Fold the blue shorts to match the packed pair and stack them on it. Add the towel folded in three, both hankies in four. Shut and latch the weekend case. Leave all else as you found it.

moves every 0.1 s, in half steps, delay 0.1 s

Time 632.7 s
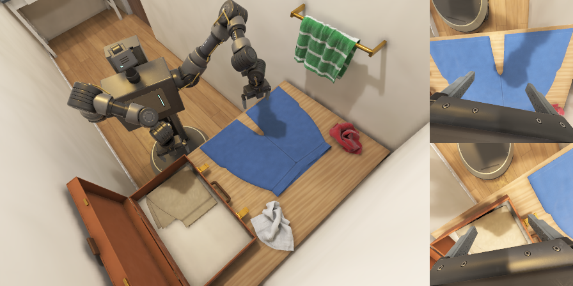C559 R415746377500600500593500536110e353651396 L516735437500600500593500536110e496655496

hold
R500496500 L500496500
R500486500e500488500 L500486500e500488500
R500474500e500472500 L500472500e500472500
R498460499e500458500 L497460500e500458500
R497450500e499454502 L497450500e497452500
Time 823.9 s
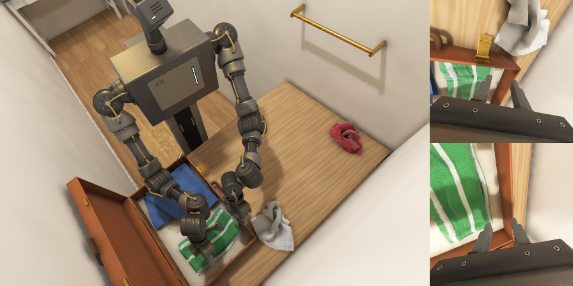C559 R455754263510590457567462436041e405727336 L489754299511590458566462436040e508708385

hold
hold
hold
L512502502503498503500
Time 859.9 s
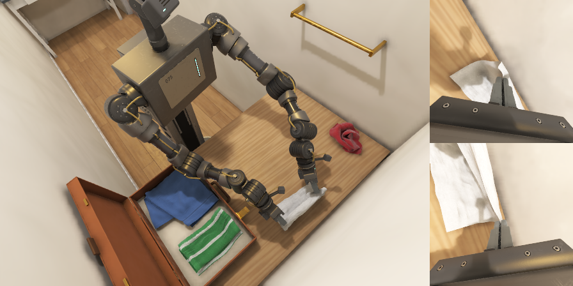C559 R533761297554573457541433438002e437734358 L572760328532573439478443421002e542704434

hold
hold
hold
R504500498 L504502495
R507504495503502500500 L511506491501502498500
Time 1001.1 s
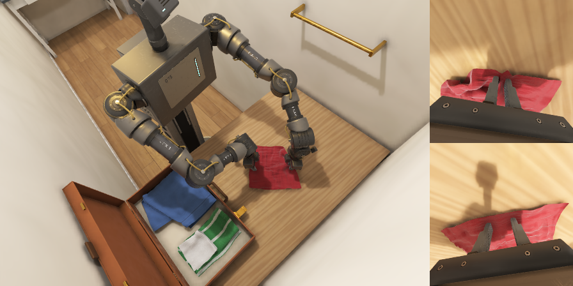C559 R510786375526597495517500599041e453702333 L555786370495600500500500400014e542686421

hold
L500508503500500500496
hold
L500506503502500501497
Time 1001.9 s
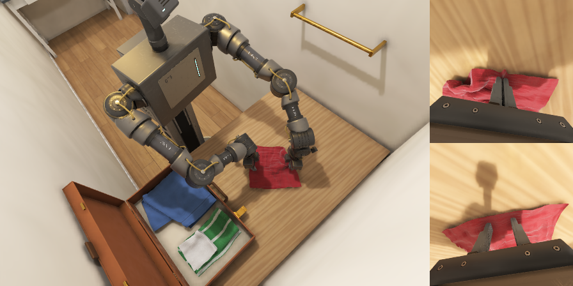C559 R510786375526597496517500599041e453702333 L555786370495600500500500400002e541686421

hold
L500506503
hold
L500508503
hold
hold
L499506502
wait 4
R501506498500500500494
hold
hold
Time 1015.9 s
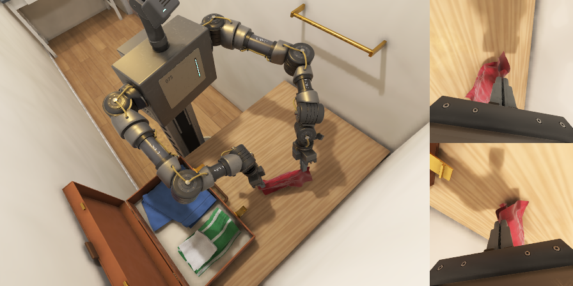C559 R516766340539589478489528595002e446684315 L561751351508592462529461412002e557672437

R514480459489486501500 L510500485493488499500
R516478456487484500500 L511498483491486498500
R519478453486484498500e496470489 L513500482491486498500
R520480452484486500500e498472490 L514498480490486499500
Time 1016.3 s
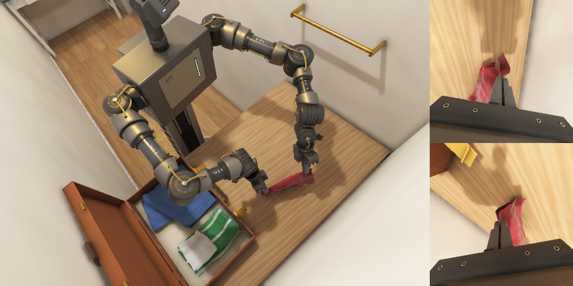C559 R519762331541588475480536591002e445680313 L563751348512590458535457417002e557673437

R522480453484484500500e498476493 L514500480490486499500
R523484454486484501500 L517500480491486498500
R526484454486486498500 L517502480491486498500
R528486455486488498500 L517502477488488498500
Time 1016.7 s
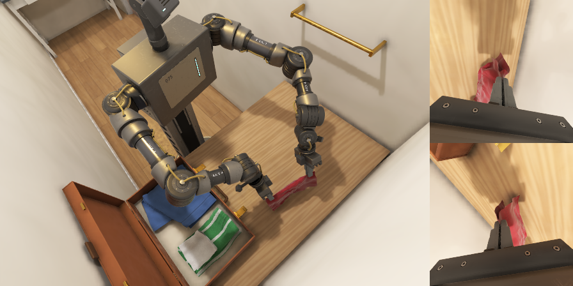C559 R524758322544585471470544585002e444675312 L566751344517587454543452424002e556675436

R526488457484488500500 L517502477488488498500
R529488456484488500500 L518502476488488495500
R530488455484488500500 L518504476488486495500
R530490455484488500500 L518508476488488495500
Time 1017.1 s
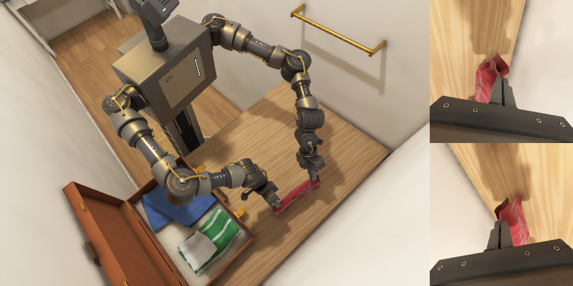C559 R529756313547582466464553577002e445673312 L570752339523583449548445431002e555678435

R528492458486490501500e513488509 L518508476490490497500
R524494465489492501500e513488509 L518506479491490498500
R520494473490494499500 L513504485493492499500
R513496482493494499500 L508504488494494498500
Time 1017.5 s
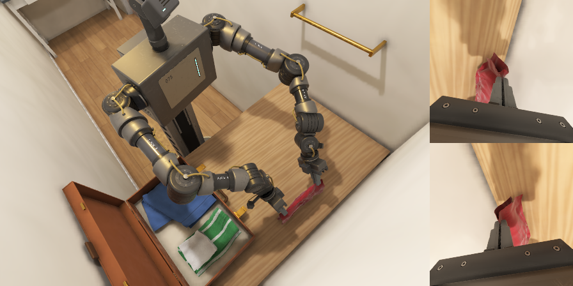C559 R535754305549579462459559569002e447671313 L573754335528579446552440439002e553681433

R506496490
hold
hold
hold
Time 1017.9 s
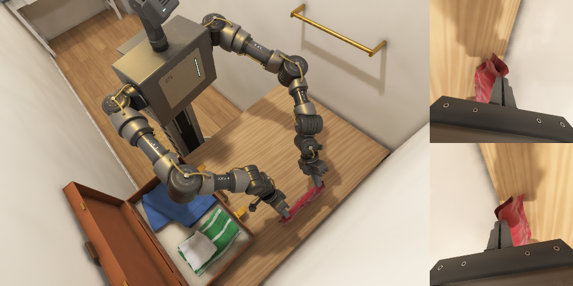C559 R536754303550578462457560567002e448671314 L574754333529578445552439441002e552682432

hold
hold
hold
R497504503 L499504502
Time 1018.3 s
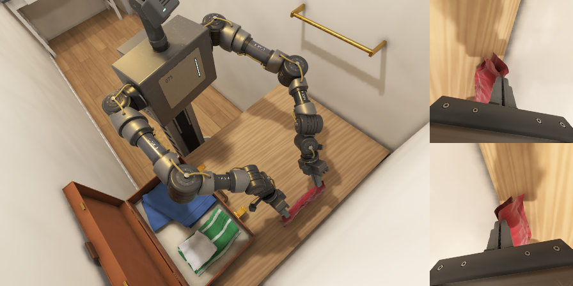C559 R536754303550578461457561567002e448671314 L574754334529578445552439441002e552682432

R495510506 L498508506
R494516510 L494516510e504502508
R491520513 L491518513
R487524518 L487522518
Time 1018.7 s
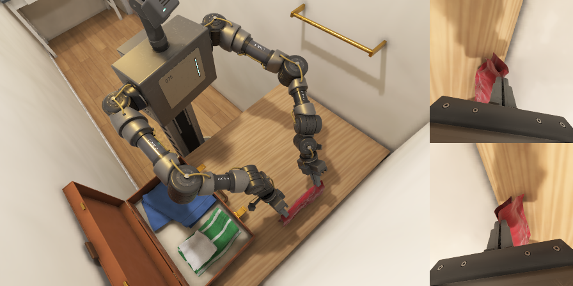C559 R535756304550578461458561567002e447672314 L573756335529578445552439441002e552683433

R485524521 L485522521
R483520523 L484522525
R482518524 L484518525
R481516528 L480516527
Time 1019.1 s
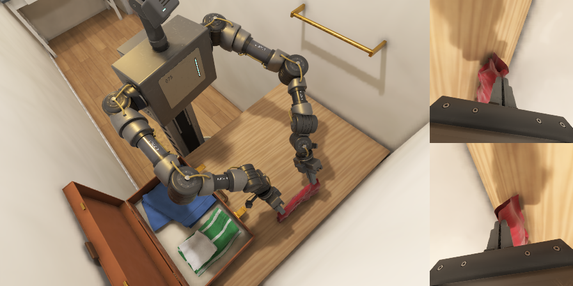C559 R532760309550578461458561567002e447675314 L570761339529578445552439441002e553685436

R481514528 L481512528
R481512528 L480514530
R481512528 L481514528
R481516528e503508505 L480516527500500503500
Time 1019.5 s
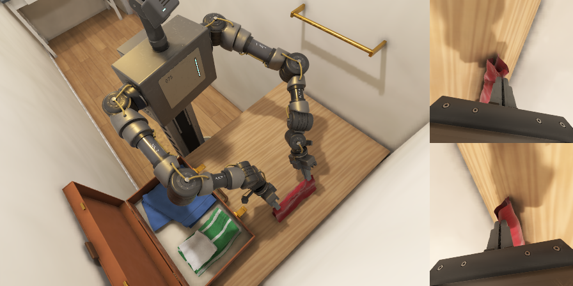C559 R528763314550578461457561567002e446677313 L566763345530578445552439441002e555687442

R482518527 L481516526
R484520525502500501500 L484520525502500501500
R484522525 L484522525
R482522524502500501500 L482522524502500501500
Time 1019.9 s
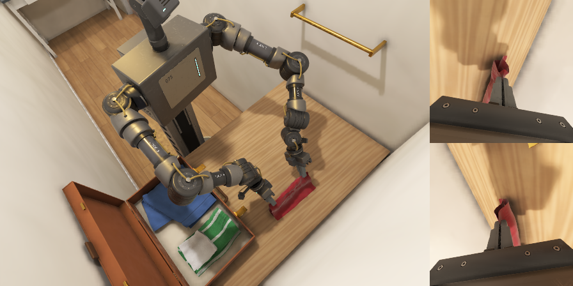C559 R525767320549578462457560568002e446679314 L563767350529579445553440441002e557690446

R482522524 L483522523
R482524524500500503500 L483524523
R483526523 L483526523
R485524521502500501500 L483524523502500501500e501508511
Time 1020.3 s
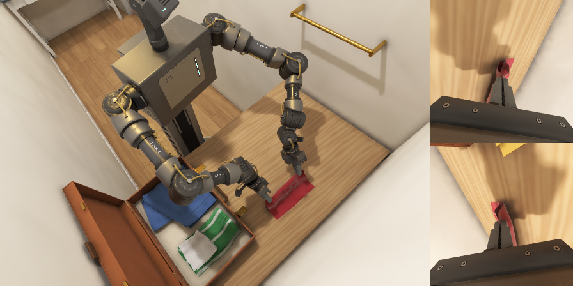C559 R522772324548579462457559568002e445683315 L559772355528579446553440440002e557693449

R485524521 L483526523
R485526521 L485526521
R485526521e504514508 L483526520
R484526518 L487524518
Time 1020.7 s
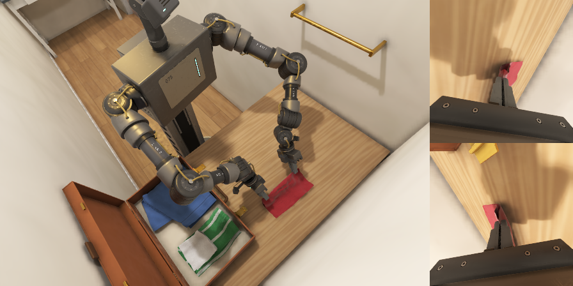C559 R519777329548579463457558569002e445687316 L556777359528580447554441440002e557695452

R487522515502500501500 L488522514502500501500
R491518511 L491518511
R495512506 L492512506
R497506503 L496506505
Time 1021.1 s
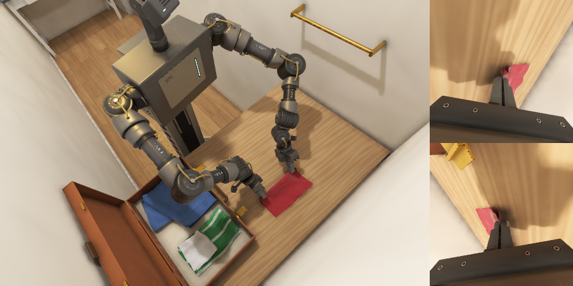C559 R517781331548580463456558569002e445689317 L554781362527580447554442439002e556698453

hold
hold
R499500502
hold
R500500500500498500514 L500498500500500500514
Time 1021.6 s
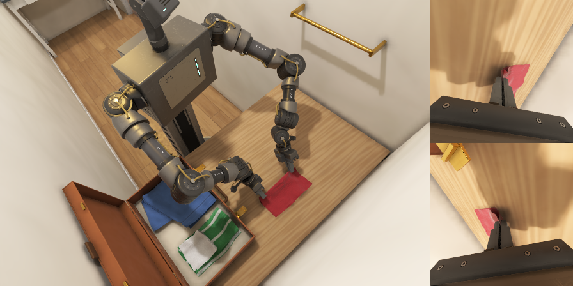C559 R516782332548580463456558569002e445690317 L554782362527580447554442439002e556698454

hold
hold
hold
hold
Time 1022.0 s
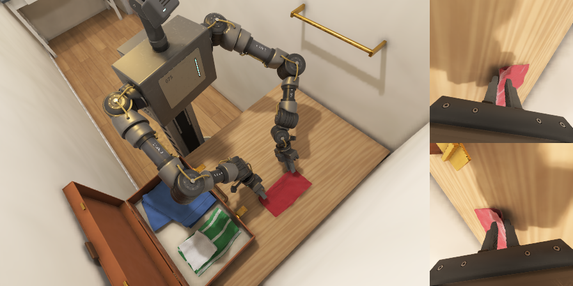C559 R516782332548580464456558569016e445690317 L554781362527580447554442439016e556698454

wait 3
R496500505500500500503 L497500503500500500503
R492500509 L492502509
R484498518502500501509 L486498517502500501509
R480492527503500503500 L480492527503500503500
R480484527507504504505 L481484528505500504500
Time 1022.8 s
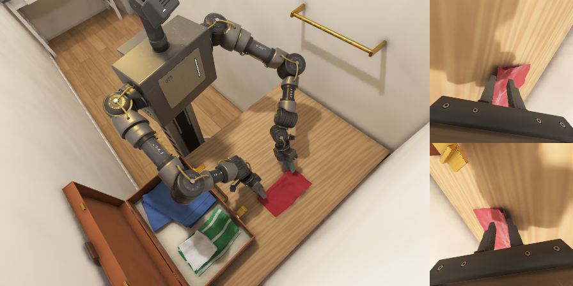C559 R515781333548580464456557569025e445690317 L553782364527581447554442439025e556698455

R490476521514512502500 L489480522503500505500
R502468513518520500505 L501478514501500508504
R512464510520526498500e509490502 L510478513501500508500
R517464511521526497505e512486505 L512478513498500509500
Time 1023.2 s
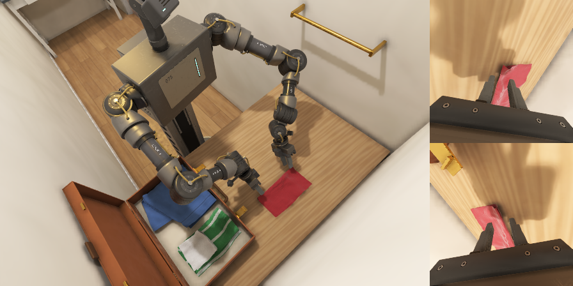C559 R513777338545583468460551576035e444690317 L550778368524583449556445438029e558696459

R518470513523526498500 L514480514499498507500
R517478511521528497500 L512486513499498507500
R518488510518530497500 L512488508
R519496506514532496505 L515492504
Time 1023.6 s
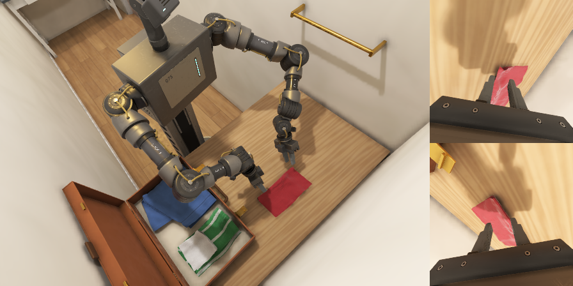C559 R516771340541587472477539589040e446688318 L553774371520583449560448439029e561693463

R523496504514532496500 L516492500499498502500e506488502
R526496501513532498500 L520494498
R527496499513532498500 L520494496499498502500
R527498496514534496505 L521494497
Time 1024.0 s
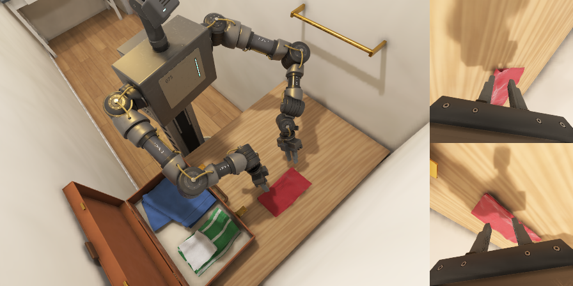C559 R520770341538589473495531595045e450690322 L556773371519583448561448440029e562691464

R529500496514532496500 L521494494499498502500
R528500495514532496500 L523494491
R529498496513532498500 L525496489500498500500
R529498493511532496505 L526494491500498500500
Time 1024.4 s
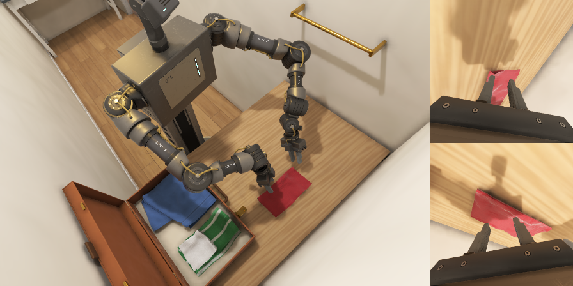C559 R526770340533591473520521596050e453691326 L561771370519583448562449441029e562690463

R531498495512532495500 L525494492500496503500
R528500495512532495500 L525494492
R527502496513532498500 L525494492
R525506498510532498500e526496535 L526494491
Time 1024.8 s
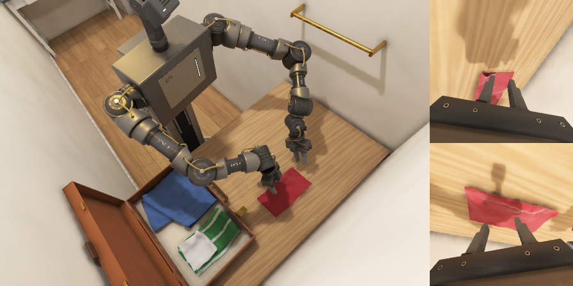C559 R532770339530592474539513591055e457692331 L565771368519583448564449442029e562689462

R524510497508534496500e527498539 L531494492500498500500
R525514498508534496500e528498542 L535494490
R524520497508534496500 L535492490
R522522495507532498500 L533492489
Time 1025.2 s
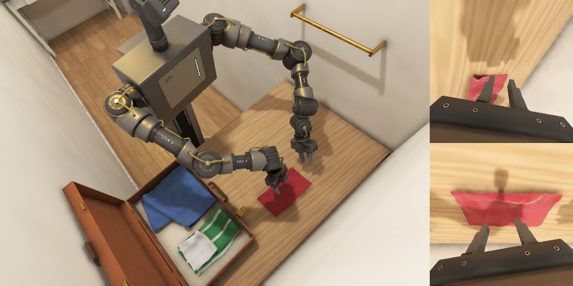C559 R537772338525593474562505578055e463691339 L572769366520584449564450442029e562688460

R520522496507530498500 L532492490499498502500
R517518499506524500500 L525494492
R511514499504516498500 L520496496
R506508500501510498500 L511498496
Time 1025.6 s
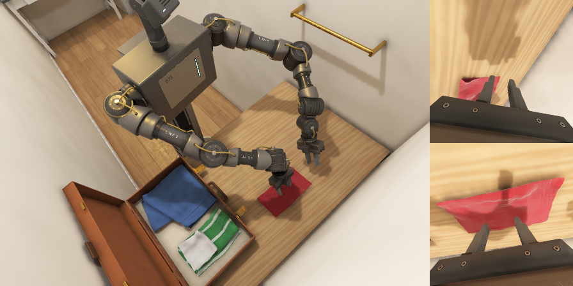C559 R541776337520594474577501564055e468692350 L578768364519584448565450443029e562687458

R503504497
hold
L500500500
hold
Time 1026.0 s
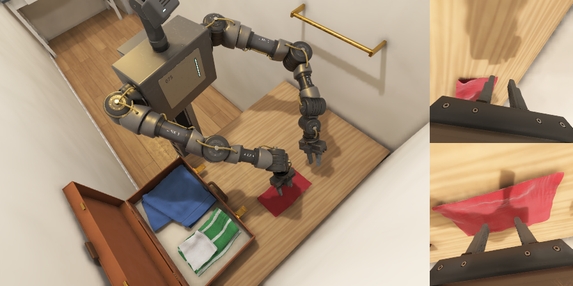C559 R542777337520595474579500561055e470691353 L580768364519583448565450443029e562687458

hold
R498502499
R498506499
R500512500
R502514501
R502518501
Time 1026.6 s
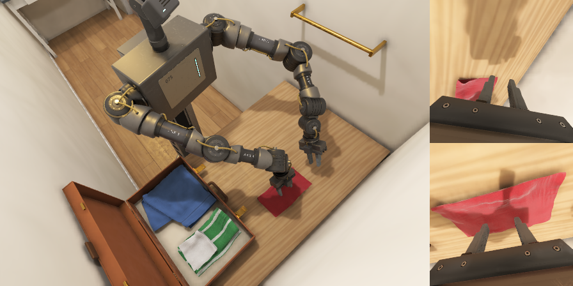C559 R542779337520594474579500561055e470692354 L579768364519583448565450443029e562687458

R502522501
R500522503
R500518500e503508521
R500512500e501506514
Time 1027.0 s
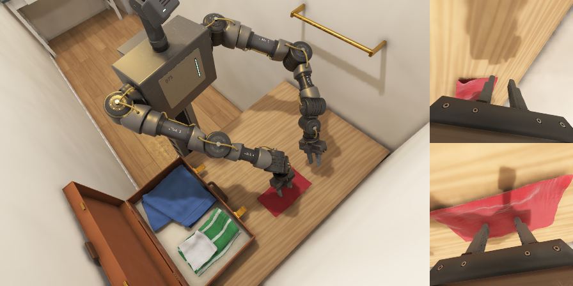C559 R542783337520595474579500561055e471693359 L580768364519583448565450443029e562687458

R500510500e499506507
Re499504504
Re499502502
Re500500500
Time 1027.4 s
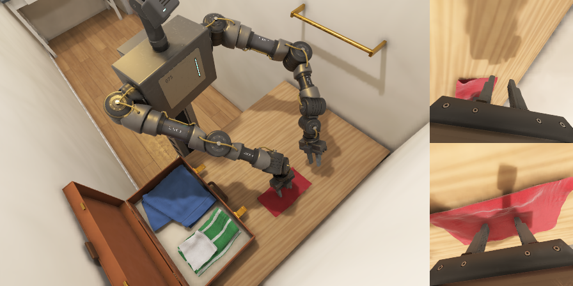C559 R543785338520595474579500561055e471694361 L580768364519583448565450443029e562687458

Re498502499
Re500502500
Re500500500
Re500500500
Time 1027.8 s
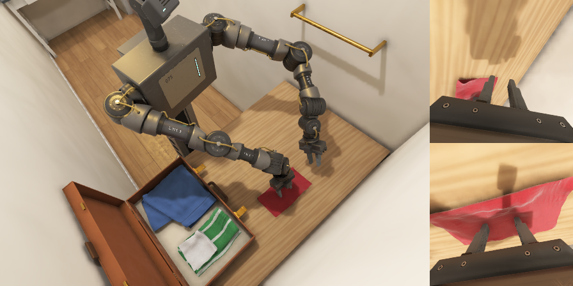C559 R543785337520594474579500561055e471694360 L580768364519583448565450443029e562687458

Re500500500
Re500500500
R500500500
R501502498
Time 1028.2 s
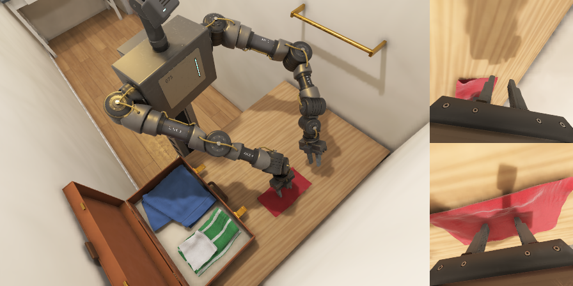C559 R543785337520594474579500561055e471694360 L580768364519583448565450443029e562687458

R501506498
R501506498
R500506500
R501506498
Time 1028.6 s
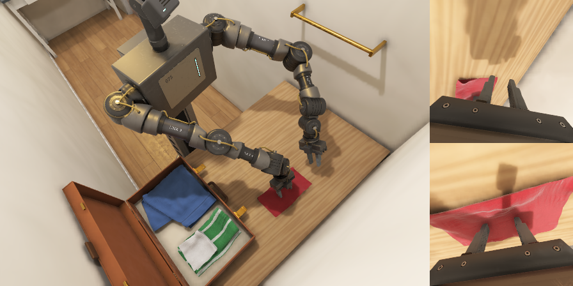C559 R543786337520595474579500561055e472694363 L580768364519583448565450443029e562687458

R501506498
hold
R501506498500500500494
hold
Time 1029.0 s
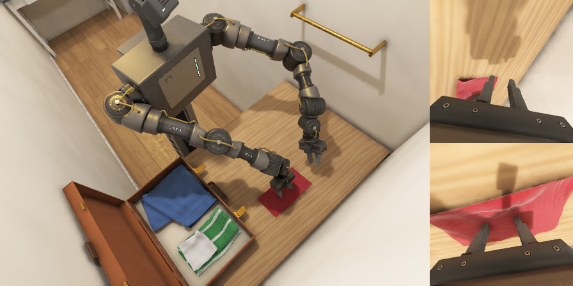C559 R543786337520594474579500561055e472694363 L579768364519583448565450443029e562687458

R498508499
hold
R497506500
hold
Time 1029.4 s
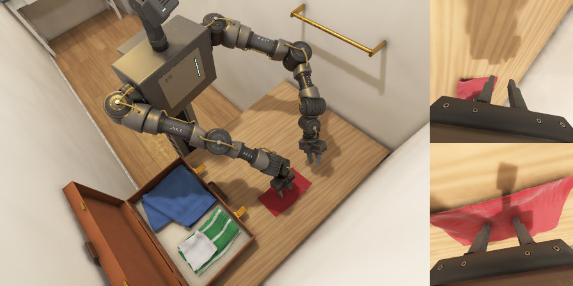C559 R543786337520594474579500561049e472694363 L579768364519583448565450443029e562687458

R497506500502500501494
R497508500
hold
hold
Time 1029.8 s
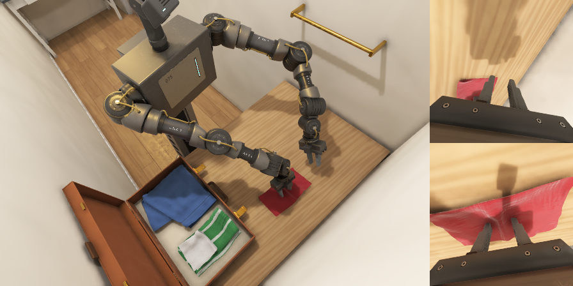C559 R543786337520595474579500561043e472694363 L579768364519583448565450443029e562687458

R497506500500500500493
hold
R498508499
hold
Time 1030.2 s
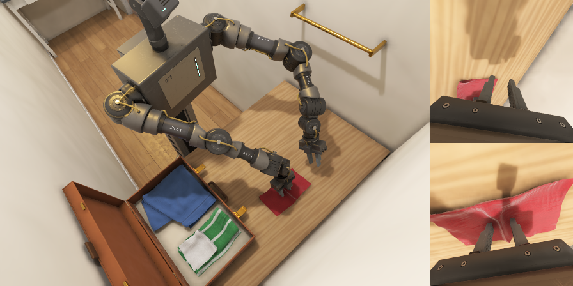C559 R543786337520594474579500561037e472694363 L579768364519583448565450443029e562687458

R497506500500500500494
hold
hold
R497508500
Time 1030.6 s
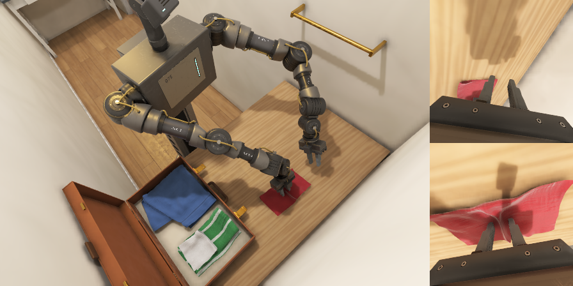C559 R543786337520594474579500561031e472694363 L579768364519583448565450443029e562687458

R497508500502500501494
hold
R497506500
hold
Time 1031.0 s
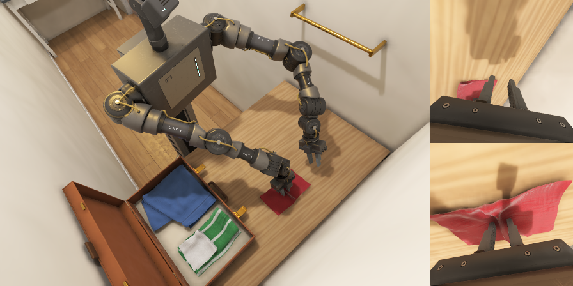C559 R543786337520595474579500561025e472694363 L579768364519583448565450443029e562687458

R498508499500500500493
hold
R497506500
hold
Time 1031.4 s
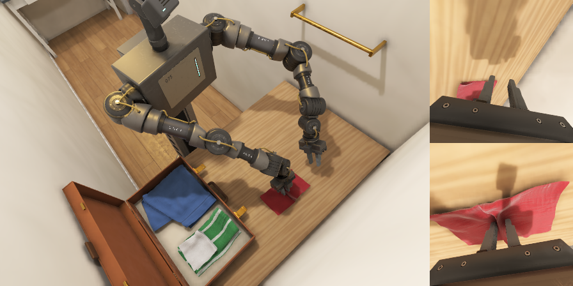C559 R543786337520594474579500561019e472694363 L579768364519583448565450443029e562687458

R498508499500500500493
hold
R496506499
hold
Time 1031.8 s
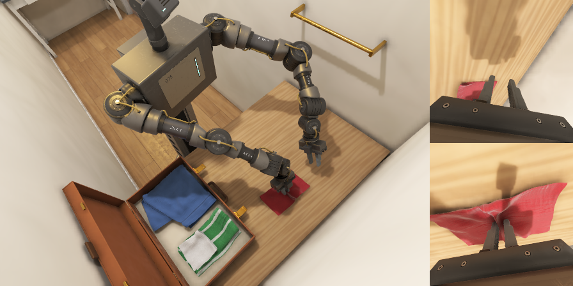C559 R543786337520594474579500561012e472694363 L579768364519583448565450443029e562687458

R497508497502500501496
hold
R496506499
hold
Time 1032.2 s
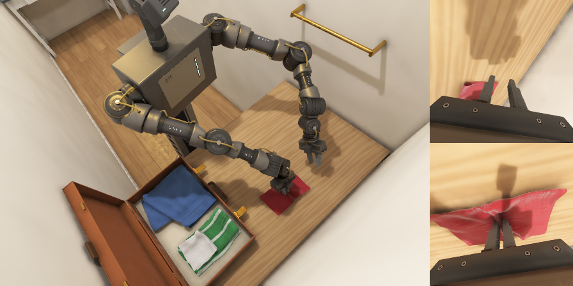C559 R543786337520595475579500561008e472694363 L579768364519583448565450443029e562687458

hold
R497508500
hold
hold
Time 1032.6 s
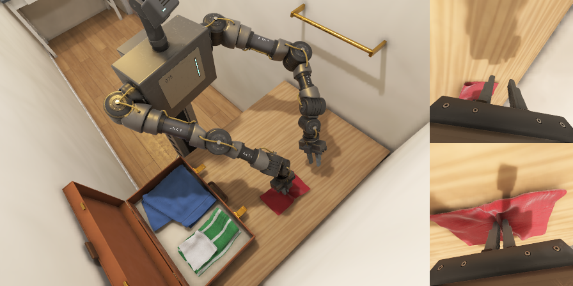C559 R543786337520595474579500561008e472694363 L579768364519583448565450443029e562687458

R497506500
hold
R498508499
hold
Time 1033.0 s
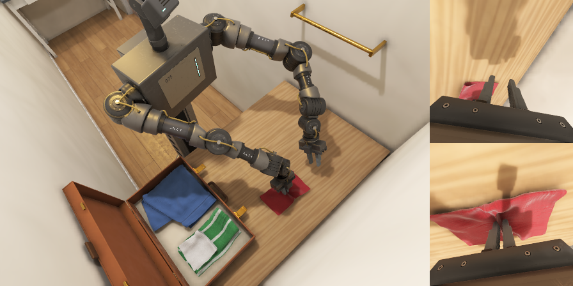C559 R543786337520595474579500561008e472694363 L579768364519583448565450443029e562687458

R497506500
hold
hold
R497508500
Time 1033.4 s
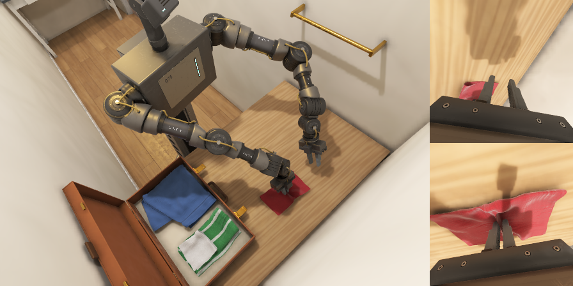C559 R543786337520595474579500561008e472694363 L579768364519583448565450443029e562687458

hold
hold
R497506500
hold
R498508499
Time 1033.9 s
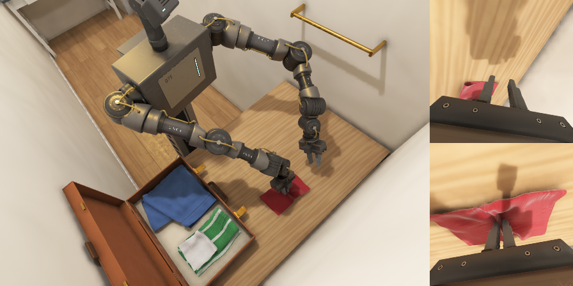C559 R543786337520595474579500561008e472694363 L579768364519583448565450443029e562687458

hold
R497506500
hold
hold
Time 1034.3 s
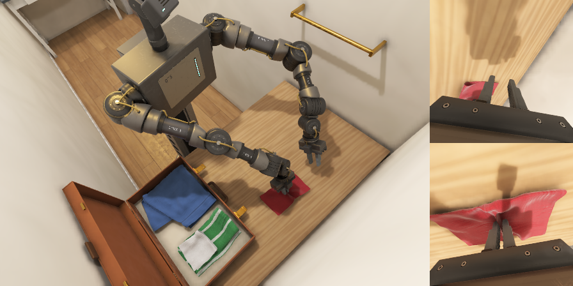C559 R543786337520595475579500561008e472694363 L579768364519583448565450443029e562687458

R497508500
hold
hold
hold
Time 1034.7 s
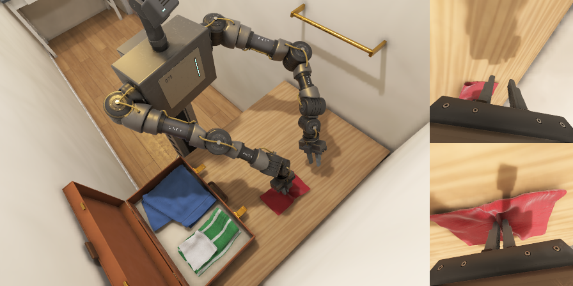C559 R543786337520595474579500561008e472694363 L579768364519583448565450443029e562687458

R497506500
hold
R498508499
hold
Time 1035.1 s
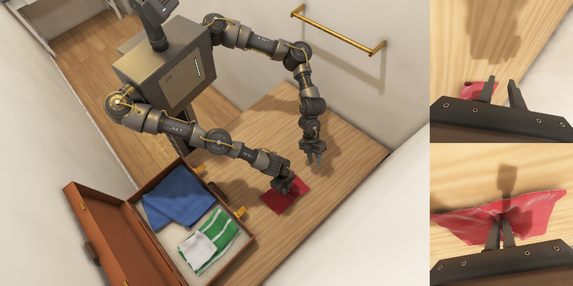C559 R543786337520595474579500561008e472694363 L579768364519583448565450443029e562687458

R497506500
hold
hold
R497508500
